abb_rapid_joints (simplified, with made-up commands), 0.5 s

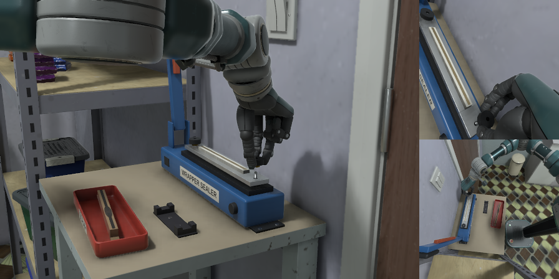R joints 90 58 -99 95 -99 45 -167, 609 -207 111, -1 0 -100, 88 47 -1, 18, tips 15 31 124, 23 63 125, 5 63 125, -10 43 56, -22 42 51. Torso joints 714. Base. Camera 117 -815 350, 53 81 -26, 84 -55 -1
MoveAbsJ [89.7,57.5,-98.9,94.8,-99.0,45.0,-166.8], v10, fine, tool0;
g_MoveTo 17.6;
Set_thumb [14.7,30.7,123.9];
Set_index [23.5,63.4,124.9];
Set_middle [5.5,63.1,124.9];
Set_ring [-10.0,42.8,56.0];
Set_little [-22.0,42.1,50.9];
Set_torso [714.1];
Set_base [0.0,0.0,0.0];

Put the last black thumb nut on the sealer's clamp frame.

MoveAbsJ [88.4,57.2,-99.3,94.4,-99.9,43.6,-166.5], v30, fine, tool0;
g_MoveTo 2.5;
Set_thumb [16.4,46.6,118.9];
Set_index [22.6,55.4,122.8];
Set_middle [6.3,56.0,122.2];
Set_ring [-10.1,43.0,56.0];
Set_little [-21.7,42.1,50.8];
Set_base [0.1,-0.1,0.0];
